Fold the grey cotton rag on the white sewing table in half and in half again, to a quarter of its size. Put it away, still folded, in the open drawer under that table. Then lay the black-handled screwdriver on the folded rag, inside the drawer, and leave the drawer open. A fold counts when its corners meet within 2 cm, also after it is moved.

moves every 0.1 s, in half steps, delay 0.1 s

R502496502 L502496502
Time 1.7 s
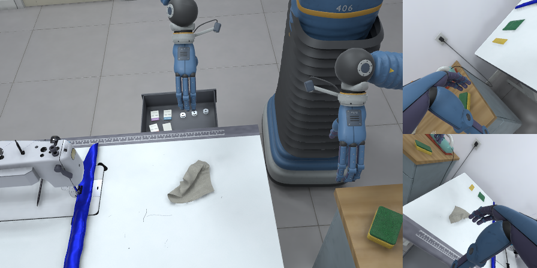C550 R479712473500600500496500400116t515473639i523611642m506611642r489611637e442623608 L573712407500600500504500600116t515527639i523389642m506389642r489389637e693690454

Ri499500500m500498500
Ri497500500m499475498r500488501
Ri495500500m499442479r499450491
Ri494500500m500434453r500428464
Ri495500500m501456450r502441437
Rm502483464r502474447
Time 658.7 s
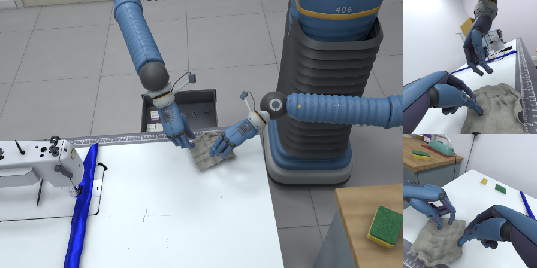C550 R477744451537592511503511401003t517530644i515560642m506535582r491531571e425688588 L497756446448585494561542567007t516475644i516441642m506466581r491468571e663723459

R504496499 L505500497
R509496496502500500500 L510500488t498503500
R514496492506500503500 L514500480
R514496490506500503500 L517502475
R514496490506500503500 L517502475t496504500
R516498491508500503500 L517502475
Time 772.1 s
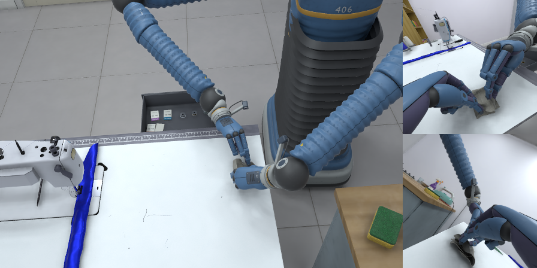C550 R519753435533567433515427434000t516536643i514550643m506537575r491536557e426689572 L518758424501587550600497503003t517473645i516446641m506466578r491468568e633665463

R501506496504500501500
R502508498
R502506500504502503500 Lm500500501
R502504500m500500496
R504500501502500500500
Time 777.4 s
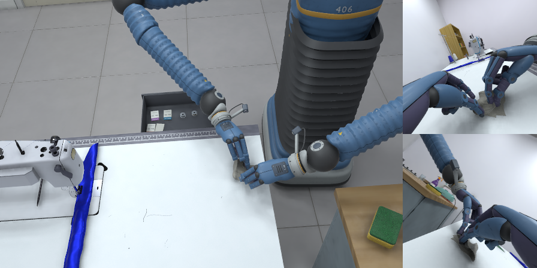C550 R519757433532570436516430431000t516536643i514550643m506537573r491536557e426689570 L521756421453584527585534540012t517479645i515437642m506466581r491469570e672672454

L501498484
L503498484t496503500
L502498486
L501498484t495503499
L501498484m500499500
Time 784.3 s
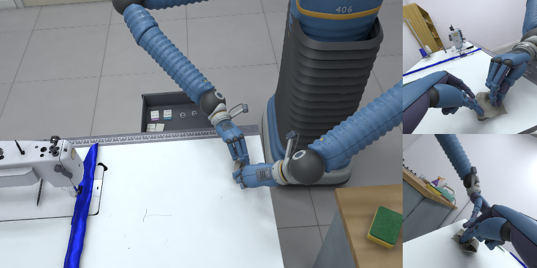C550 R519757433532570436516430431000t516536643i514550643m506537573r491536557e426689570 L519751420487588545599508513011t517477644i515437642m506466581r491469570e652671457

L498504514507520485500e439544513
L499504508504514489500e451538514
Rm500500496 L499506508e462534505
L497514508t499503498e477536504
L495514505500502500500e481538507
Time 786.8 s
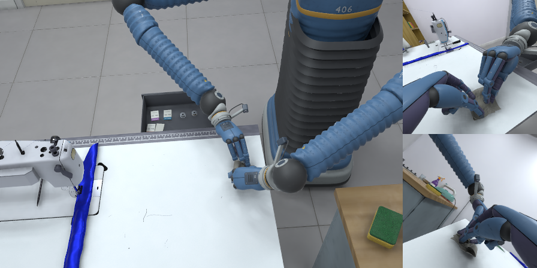C550 R519756433532570436516430431000t517537644i515551643m506537572r491535559e426689570 L518758423502587550600498499013t516480645i515439642m506466580r491469570e640684459

R501486504t498486500i500510500r500497509 L503504505t497501500i499496502
R501488504i499506501m500499504r500498505
R503492507t498492500 Li499495501
R501492506t498495500 Lt497501499
Rt498496500
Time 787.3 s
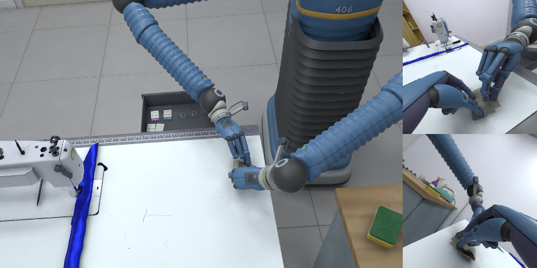C550 R519754434532570436516430431008t516524644i515561643m506533578r491532570e426689572 L518757423502587550600498499013t515480645i515438642m506466580r491469570e641684458

R501494504
R502494511 Lt496502500
R501494518t497498500
R499494526 Li498495502
R498494532t498500500
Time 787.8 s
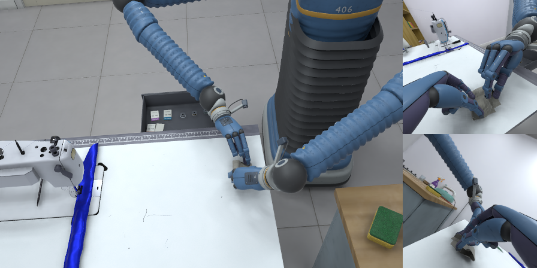C550 R519754437532570436516430431010t516522645i515561643m506532578r491532570e425689575 L518758423502587550600498499013t515480645i515438642m506466580r491469570e640684459

R496494532t499501500 Lt497502499
R497494530
R500494524 Li499494501
R502494513t499500499m500501503
R501496504 Li499494502
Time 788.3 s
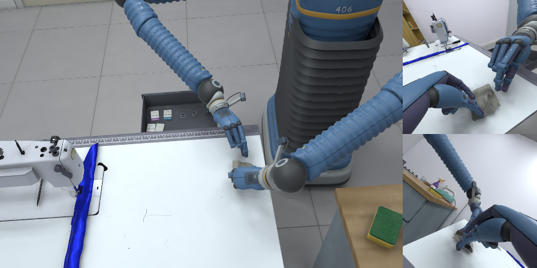C550 R518753444532570436516430431009t516523645i515561643m506533578r491532570e425690583 L518757423502587550600498499013t515480644i515438642m506466580r491469570e641684459

hold
Rt499499499m500502503
R500496500
R494494499498504500500t499498499
R490494498498510500500t499497499 Lt497503500
R486494498498514500500
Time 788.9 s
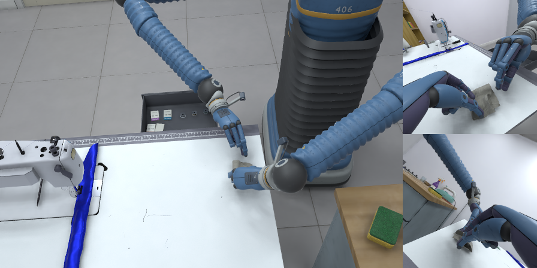C550 R517753444531570435515429431006t516526644i515561643m506534579r491532570e425690584 L518757423502587550600498499013t515480644i515437642m506466580r491469570e640684459

R484494497498514500500
R486494498498510500500t499496498m500500503 Lt497502499
R492494499498508500500
R496496499
hold
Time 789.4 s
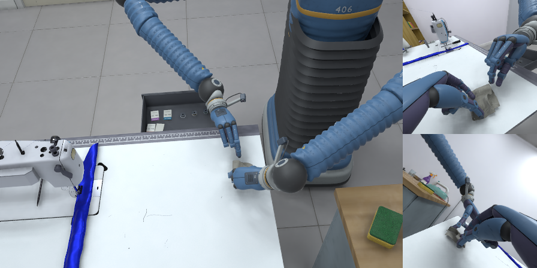C550 R512753443525568431507428431004t517528644i515561643m506534581r491532570e425690584 L518757423502587550600498499014t515480644i515437642m506466580r491469570e641684458

Rm500501501 L501506504
hold
hold
Lt498502499
R504494501
Li499493501
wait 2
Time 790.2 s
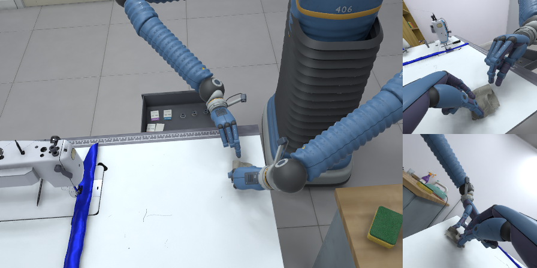C550 R512753443524568431507428431004t517529644i515561643m506534581r491532570e425690584 L518758423502587550600498499013t515479644i515437642m506466580r491469570e640684459

Li499494502
Li499495502
hold
Lt498504499
hold
hold
hold
Lt497504499i498495502
hold
hold
Li499496502
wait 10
Rm500500501
hold
hold
hold
hold
hold
Lt498504500
hold
Rt498494499
hold
Lt498502499
R502496498t499495499
R502496490 Lt498501499
R501496484
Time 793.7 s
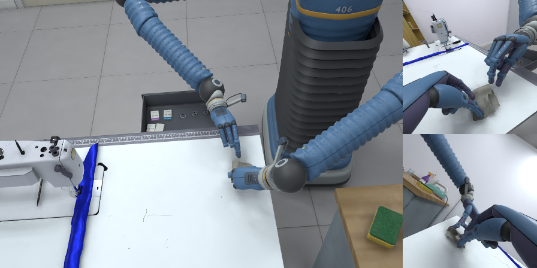C550 R512753443524568431507428431005t517527644i515561643m506534581r491532570e425690584 L518757423502587550600498499014t515481644i515437642m506466580r491469570e640684459

R501498482 L504506503
R501498482 Li499496501
R503498484
R502498488
R502498490 Lt497503499
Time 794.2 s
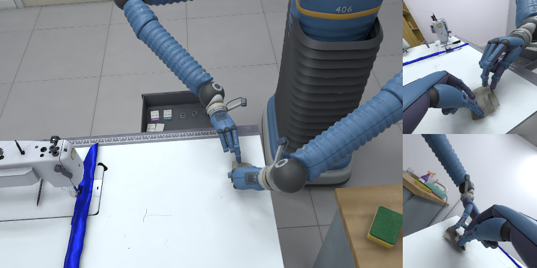C550 R512753438524568431507428431005t517527644i515561643m506534581r491532570e425690579 L518757423502587550600498499014t515480644i515437642m506466580r491469570e640684459

R502498490m500501500 L503504505
R502498488m500501500
R502496488t498496500m501500499
R501496494
hold
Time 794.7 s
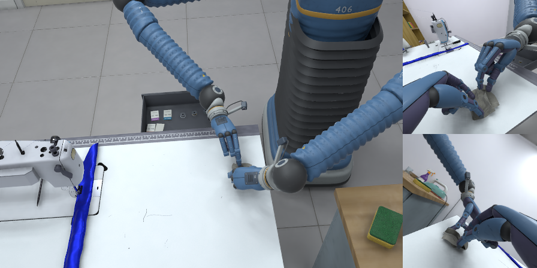C550 R512754435524568431507428431006t517527644i515561643m506534580r491532570e425690575 L518757423502587550600498499014t515480644i515437642m506466580r491469570e640684459

hold
hold
R501494514t498496500i500502500 Li499497501
R501494529t498492500i500505500
R502490535t498489500i500508500
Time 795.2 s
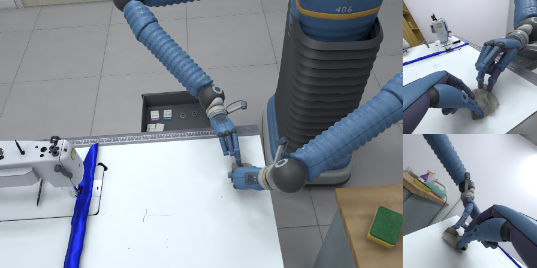C550 R512753436524568431507428431009t516523644i515562643m507534580r491532570e425690576 L518757423502586550600498499014t515480644i515437642m506466580r491469570e640684459

R502488533502500500500t498488500i500510500m500501500
R504486525506508499500t498487499i500511500
R504484513513520496500t498487499i500510500
R507480507519530493500 L503506505
R507476507526538492500t499495499 Lt497504499
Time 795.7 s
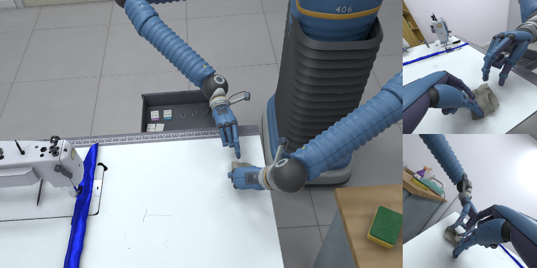C550 R512751442519572434498433426034t516507644i515577643m506534581r491532570e425690582 L518757423502587550600498499014t515480644i515437642m506466580r491469570e641684459

R508478503526540490500
R506484499524540488500e505484436 Li499498502
R505490495521542485500
R504492491515544482500
R504496489511546482500
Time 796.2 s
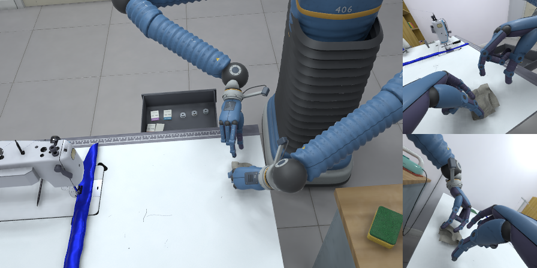C550 R512748443507584446462452421037t516504643i515579643m506534581r491532570e426687570 L518757423502587550600498499014t515480644i515437643m506466580r491469570e641684458

R503498484511546482500 L503506505i499498501
R503498482512546480500
R504498480512546480500
R504498480512544480500e526486423
R504500480512544480500e525484429 Li499497500
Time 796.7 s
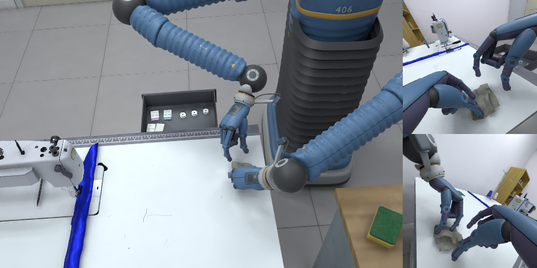C550 R513749439502589454425471440037t516504643i515579643m506534581r491532570e430684550 L518757423502587550600498499014t515480644i515437643m506466580r491469570e641684458

R503500484511542482500e528490434
R503498484509538483500e524494445
R502498488508530487500 Li499498501
R501496492505520493500
R500498498503510496500
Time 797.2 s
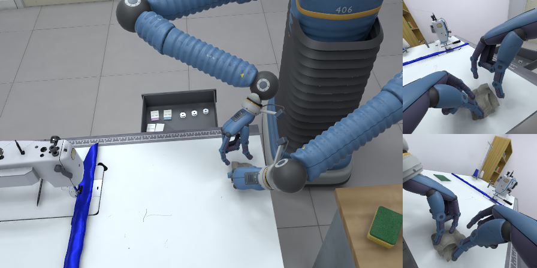C550 R513750436502592461406488467037t516504643i515579643m506534581r491532570e436681535 L518758423502587550600498499014t515480644i515437642m506466580r491469570e640684458

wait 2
R502496500
R502498500
R501506494
R500516490500502500500
R499520492
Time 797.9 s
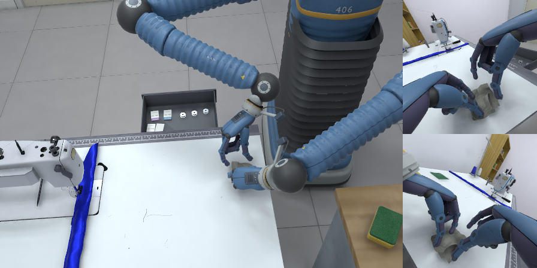C550 R513751435502592462405489469037t516504643i515579643m506534581r491532570e437681533 L518757423502587550600498499014t515480644i515437642m506466580r491469570e640684458

R501518496 Li499499502
R502514498 Lt498503500
R502512500
R496508501 Li499498501
R489502502
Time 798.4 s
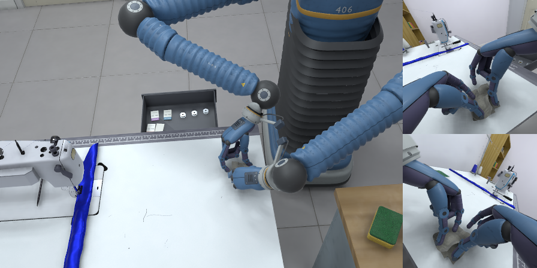C550 R513756433502592462405490470037t516504643i515579643m506534581r491532570e438683531 L518757423502587550600498499014t515481644i515437643m506466580r491469570e640684458

R487500504
R487498504t497499500 Li499498500
R486498501 Lt497501499
R486498501
R485498503t497501500e499496508
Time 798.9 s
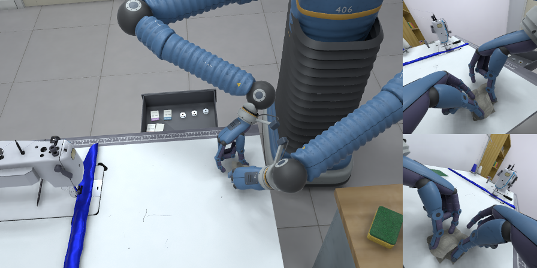C550 R509757433502592462405490470039t516502643i515579643m507534580r491532570e436684534 L518757423502587550600498499015t515481644i515437642m506466580r491469570e640684458

R485498503t497502500
R487498504
R487500504t497502500
hold
hold
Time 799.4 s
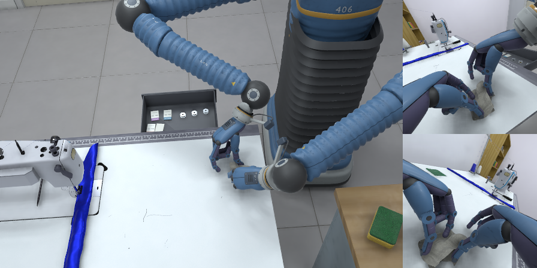C550 R505757434502592462405490470039t515503643i515579643m507534580r491532570e435683538 L518757423502587550600498499014t515480644i515437642m506466580r491469570e640684459

Rt497502500 Lt498502500
Rt498502500
R500500500
R496500499500500502500t498502500
R494500499
R492500499
R492502499
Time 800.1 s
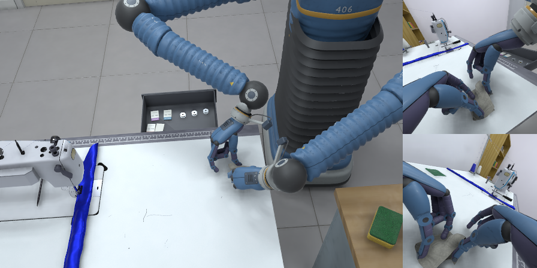C550 R504757434502592462405490470038t515504643i515579643m506535580r491532570e434683539 L518757423502587550600498499014t515480645i515437642m506466580r491469570e640684459

R492502499
R492502499
R494502499
R498502500499500504500t497501500 Li500499502
hold
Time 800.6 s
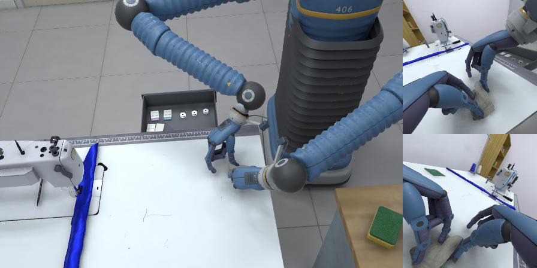C550 R502757433503592461405490470038t515504643i515579643m507535580r491532570e434683540 L518757423502587550600498499014t515480645i515437642m506466580r491469570e640684459

hold
R508504501 Li499498501
R514504502 Lt498501499
R518506503
R518506503
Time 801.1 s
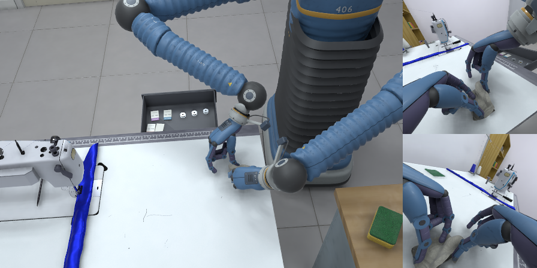C550 R503757433502592461405489470037t515505643i515579643m506535580r491532570e434684539 L518757423502587550600498499014t515480644i515438643m506466580r491469570e640684459

R518506503 Li499497500
R518506501t496498500
R518508501t496498499
R520508500t496497499 Li498498501
R518508499 Lt497503499
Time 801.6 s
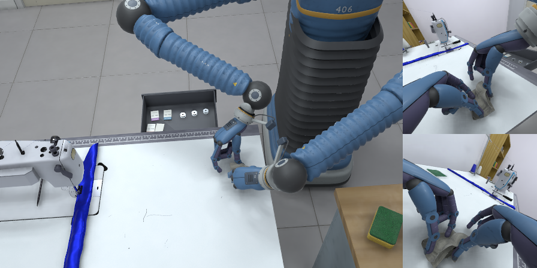C550 R507757433502592461405490470036t516506644i515579643m506535580r491532570e435684536 L518758423502587550600498499013t515479644i515437642m506466580r491469570e640684459

R518506499t496497499e510498477
R518506499 Lt497504499
R519508497 Li499497501
R519508497t495497499
R518508499502500502500
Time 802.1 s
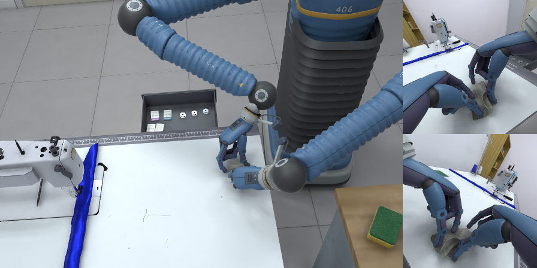C550 R511757433502592461405490470037t515505643i515579643m506535580r491532570e437683532 L518757424502587550600498499013t515479644i515437642m506466580r491469570e640684459

hold
L504506503
Rt495497499 Lt497504500
Li499497502
R504506501 Lt498504500
R504496503
R503488507499498504500 Lt498503499
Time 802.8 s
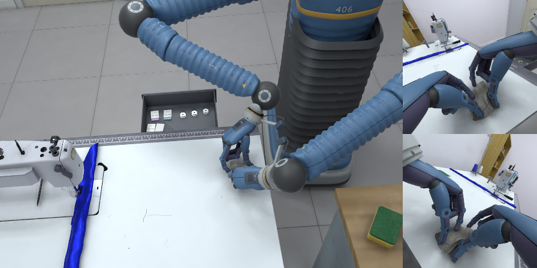C550 R513757433503592462405490470038t515503643i515579643m506535580r491532570e438683530 L518757423502587550600498499014t515481645i515437642m506466580r491469570e640684459

R502482511499492508500
R501478518500484512500t500501500 Lt498501499
R499476528501474518500t502502500 L504504503i499496501
R498476534498466524500e480490543
R496480532493462527500t501501500 L503506505
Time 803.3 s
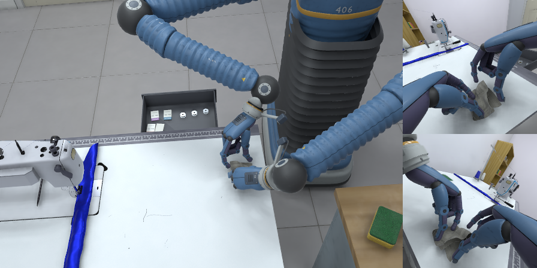C550 R513753436499593462410482459039t514503643i515579643m506535580r491532570e436682534 L518757423502586550600498499014t515480644i515437642m506466580r491469570e640684458

R493488527491462527500
R492496523489462528500 Lt497503499
R490498521485462528500
R489500518483462527500
R489500518483462527500
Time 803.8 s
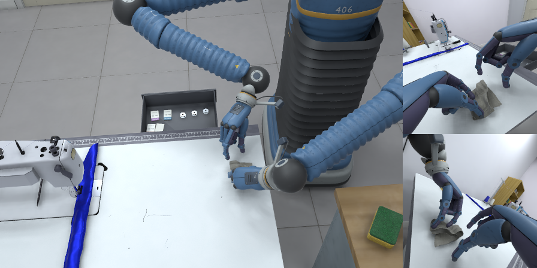C550 R510751442490587452437457435038t515504643i515579643m507535580r491532570e431684549 L518758423502587550600498499014t515480644i515437642m506466580r491469570e641684458

R489500518485462528500
R489500518485464528500
R489500518483464525500 L503508505
R489502516486466522500
R490500512489476516500 L503506505
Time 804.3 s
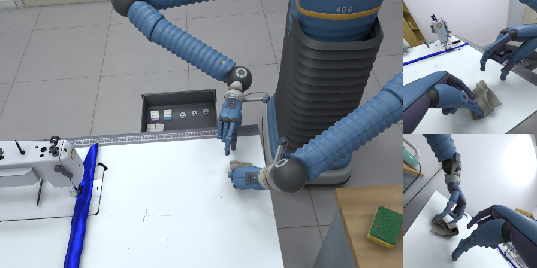C550 R507751446488576437476436427038t515504643i515579643m507535580r491532570e426688570 L518758423502587550600498499013t515480644i515437642m506466580r491469570e641684458

R493498507492484511500
R497498504497492506500
hold
hold
R500494498505504495500t499502500i500497499
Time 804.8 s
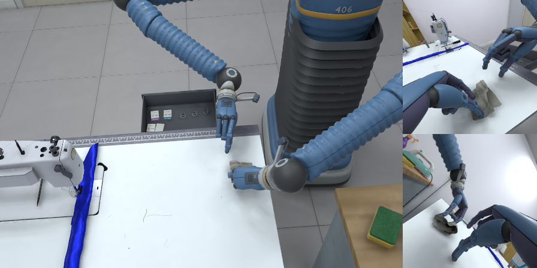C550 R505751448490572431492430429038t515504643i515579643m507535580r491532570e425690579 L518758423502587550600498499014t515480644i515437642m506466580r491469570e641684458

R499490496510510490500t499505501i500494500
R496486491517518483500
R492482486524526478500t499505500i500495500
R491480484529528475500i500495500 Li498497502
R491480484529530473500t499504500e503476458
